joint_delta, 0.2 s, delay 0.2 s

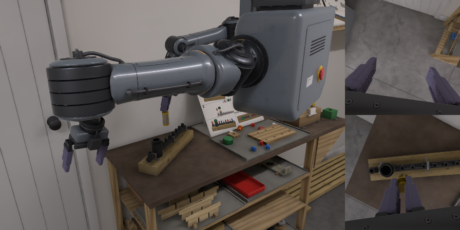R joints 96 26 -101 97 -71 -7 -38, 541 -86 259, 24 9 -97, 32 -95 -1, 15. L joints 123 82 -128 127 -76 -19 -58, 407 433 269, 31 16 -94, -14 -97 -21, 94. Torso joints 751. Base. Camera -290 824 692, 61 -71 -36, -77 -64 -5

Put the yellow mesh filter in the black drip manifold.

R481407499439519484476492 L500500500500501500500500 B500500500
